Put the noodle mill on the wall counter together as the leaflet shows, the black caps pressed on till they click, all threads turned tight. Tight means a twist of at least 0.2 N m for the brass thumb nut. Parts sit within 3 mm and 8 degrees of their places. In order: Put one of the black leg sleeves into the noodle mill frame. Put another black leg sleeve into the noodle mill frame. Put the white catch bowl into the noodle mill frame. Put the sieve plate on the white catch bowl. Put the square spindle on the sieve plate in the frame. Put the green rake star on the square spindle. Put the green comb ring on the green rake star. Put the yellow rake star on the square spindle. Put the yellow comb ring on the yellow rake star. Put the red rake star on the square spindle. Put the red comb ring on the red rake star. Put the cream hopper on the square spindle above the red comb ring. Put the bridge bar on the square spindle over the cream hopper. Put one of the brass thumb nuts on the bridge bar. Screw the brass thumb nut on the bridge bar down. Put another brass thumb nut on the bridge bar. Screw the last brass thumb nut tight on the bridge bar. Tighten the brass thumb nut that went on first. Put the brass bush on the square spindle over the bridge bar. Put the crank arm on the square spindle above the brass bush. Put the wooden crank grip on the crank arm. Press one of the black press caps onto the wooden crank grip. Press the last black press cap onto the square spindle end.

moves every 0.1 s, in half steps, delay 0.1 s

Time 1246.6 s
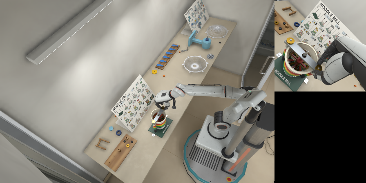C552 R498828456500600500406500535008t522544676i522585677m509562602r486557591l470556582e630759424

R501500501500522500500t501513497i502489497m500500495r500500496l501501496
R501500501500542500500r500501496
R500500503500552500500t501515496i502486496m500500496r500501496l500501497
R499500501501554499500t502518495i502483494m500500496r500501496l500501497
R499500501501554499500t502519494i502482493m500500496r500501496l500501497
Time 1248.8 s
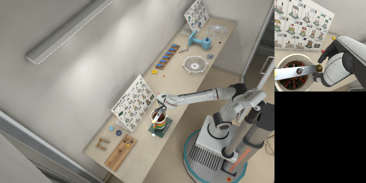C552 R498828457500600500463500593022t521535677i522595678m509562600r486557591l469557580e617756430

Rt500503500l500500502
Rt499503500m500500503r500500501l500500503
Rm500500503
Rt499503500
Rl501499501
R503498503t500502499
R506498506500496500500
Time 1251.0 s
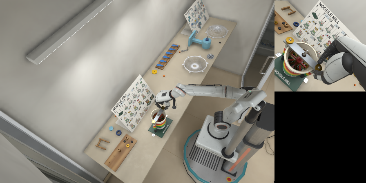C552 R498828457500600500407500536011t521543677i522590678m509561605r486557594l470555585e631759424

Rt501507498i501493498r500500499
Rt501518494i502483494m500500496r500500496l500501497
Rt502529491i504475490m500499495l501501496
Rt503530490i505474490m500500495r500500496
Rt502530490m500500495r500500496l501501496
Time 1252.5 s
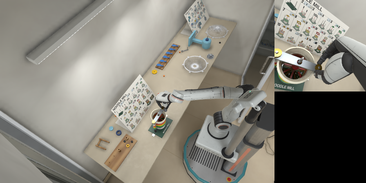C552 R498828457499600499434500575007t519546677i522585678m510563590r486559581l469559573e627758428

R499498504501552499500
R499498504501530499500t508529490r500501499
R500500503501510499500t507522493i503481493
Rt503508498i501494498
Rt501500500i500501500r500499500
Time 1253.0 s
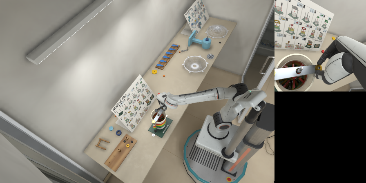C552 R498828457499600500464500593008t516545676i522585678m510564589r486561580l469559572e618756430

Rt501499500i500502500
Rt501499500i499502500
Rt501499500i499503500
Rt502495500i499506500m500499502r500500502l500499502
R501500501t504495500i499506500m499501505r500499502l501497504
Rt506496500m499499507r500498508l501497507
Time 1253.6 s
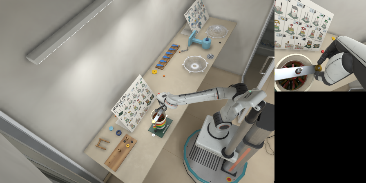C552 R498828458500600500464500593015t516541677i522589678m510564590r486560580l469559573e618756430

Rt505498500m499498511r500499506l501499505
Rt504500499r500499504l500500503
Rm500501505r500500503l500500502
Rt502501500m500500503r500500503l500500502
Rt501502500m500500503r500500503l501500502
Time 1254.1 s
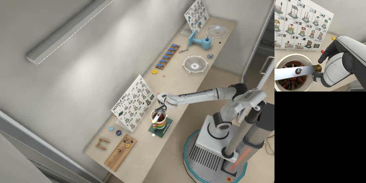C552 R498828458500600500464500593020t522537676i521594678m509562602r486558588l469556580e618756430

Rm500500503r500500503l501500502
Rm500500502r500500503l501500502
Rt500502500r500500503l500500502
R499502501500494500500t500503500i501500500m499500501l500500502
R500502500500466500500t500503501
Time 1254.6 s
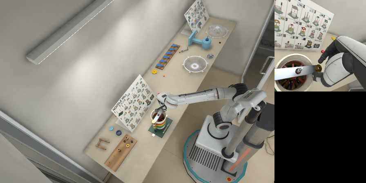C552 R498828457500600500463500593019t523537676i521594678m509561605r486558593l469556584e618756430

R501500499500436500500
R504500501499426501500t500503500
R503498500499436501500
R503498500500444503500t499500500
R503498500500448503500t499498500
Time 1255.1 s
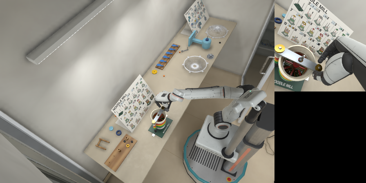C552 R498828457501600500420501559016t523541677i522594678m508562605r486558594l469556585e628758427

R503498503500454503500
R503498503499472501500m499500500
R501498501
hold
Rt499504500i500498500
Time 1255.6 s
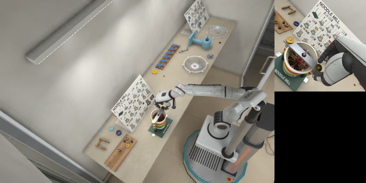C552 R498828457501600500407501536018t522539677i523594678m508562605r486558594l469556585e630759424

Rt500506500i501497500
Ri501497500m499500500
Rt500501500i501497500
Ri500497500
Rt500499499i500497500
Ri500497500
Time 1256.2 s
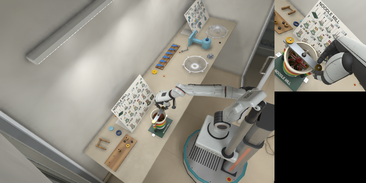C552 R498828457500600500407500536012t521542677i524591678m507562605r486558594l469556585e630759424

Ri501496500
Ri501496500m499500500
Rt500501500i500499499
Rt501508498i501493497m499500498r500500498l501500498
Rt502518495i503483494m499500496r500500496l501500496
Rt503527492i505475491m499500495r500500496
Rt503527491i503477491m500500495r500500496l501501496
Ri499479492m501500495r500500496l501501496
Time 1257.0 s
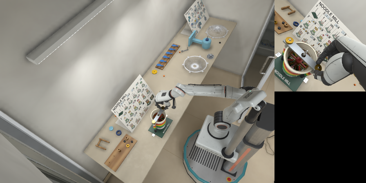C552 R498828457500600500407500536007t522544676i530583677m505562601r486557590l470556581e630759424

Rt501527491m502500496r500500496
Rt502527491i496480492m502500496r499501496l500501497
R500502500499498499500m502500496r499501496l500501497
R501502501499502499500m501500496r500501496l500501497
R502502504500516497500m501501496r500501496l500501497
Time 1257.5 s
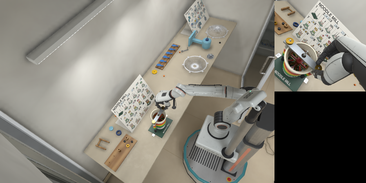C552 R498828456499600500407499536005t522545676i527582676m508562594r486558584l470558576e631759424

R500502503500528497500t503526491i500481492
R499502504500534497500m500502498r499502498l500501498
R500502506501536499500
R502502507501536499500
R503502508501538499500t505525491i501482493m501500499r500502499
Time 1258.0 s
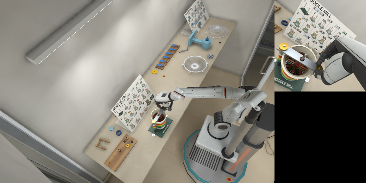C552 R498828456499600499419500558005t521546676i526581676m508564590r486560580l469559572e630758426

R503500508500538497500
R503500508501538499500
R504502510501538499500
R504502510501538499500
R507502510501538499500
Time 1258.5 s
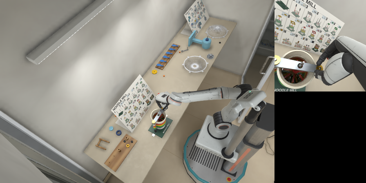C552 R497828456499600499443500582006t519545675i525581676m509564589r486561579l469559572e624757429

R507502510501536499500t509527491i501483494
R510502510500522497500t507524492
R510502510t504517495i500487495
R510502510501504499500t502505499i500497499
Rt501500500i500502500
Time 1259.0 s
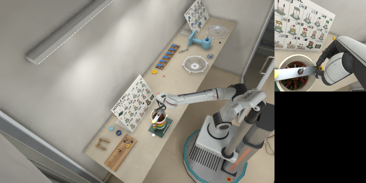C552 R496828457499600499462501593004t518546675i526579676m509564589r486561579l469559572e617756430

Rt501500499i500503500
Rt500499499i499504500
Rt499500499i500502500
Rt497499500i500502500
Ri500502500
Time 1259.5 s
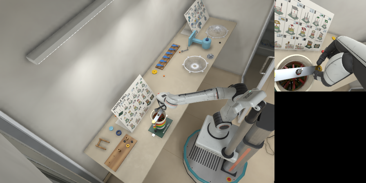C552 R498828458499600499464500593011t521542675i525584676m509564589r486561579l469559572e617756430

Rt496499500i500502500
Ri500501500
Ri500499500
Ri500499500r501500500l499500500
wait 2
R503502500t500501499r499500500l501500500
R503502500500494500500
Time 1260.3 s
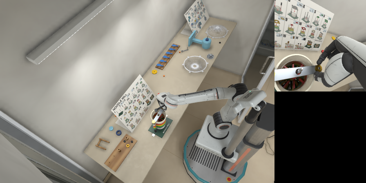C552 R498828458500600500464500593013t518540675i525585676m509564589r487561579l468559572e617756430

R501500499500466500500
R501500499500440500500t501501500
R504500498500430500500t503499501i496505501m499498516r500496514l502496512
R504498498499430501500t504503501i497501500m500498513r500496511l502496510
R503496500497436503500t503504500i498499499m500500505r500499504l501499504
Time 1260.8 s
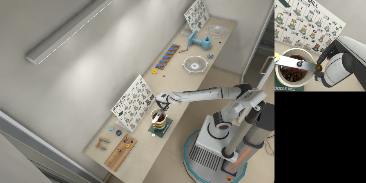C552 R498829457501600500433501574013t519541675i525587677m509563592r486560582l469558574e626757428

R503496503499444504500t501498501i499505501m500500503r500500503l500500503
R501496501500454503500i499506502m500500503
R501496501500474503500t499495502i498507502m500499505r500499504l501499504
Rt499498501i499502501m500500503r500500502l500500502
hold
